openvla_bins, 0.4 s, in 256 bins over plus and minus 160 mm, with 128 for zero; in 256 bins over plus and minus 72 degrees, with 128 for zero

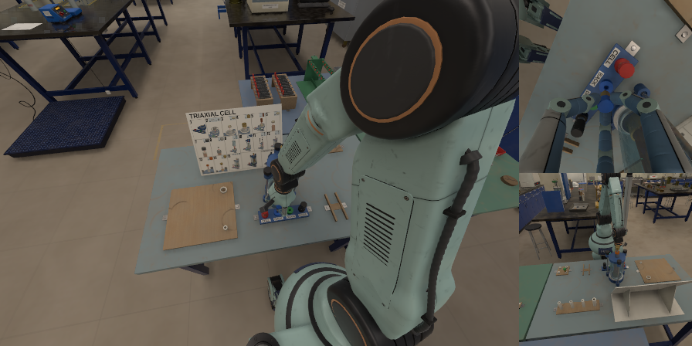R 77 131 683, 0 57 82, -25 -79 55, 18, tips 0 -17 146, 15 8 146, -16 9 146. Base. Camera 718, 0 -57 -82

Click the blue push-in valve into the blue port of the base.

127 130 130 128 128 128 6 128 128 128 128 128 128 128 128 128 128 128 128
